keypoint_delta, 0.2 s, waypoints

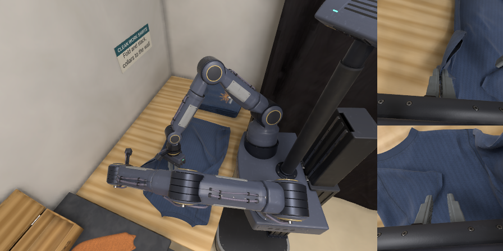R -115 886 502, -7 96 -28, -79 11 61, 26. L -274 853 493, 11 83 54, 98 0 -20, 3. Base. Camera 980, -3 74 67, 100 5 0

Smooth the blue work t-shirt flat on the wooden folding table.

R526484520494502503497500507 L500500500496500501505500499 B500500500
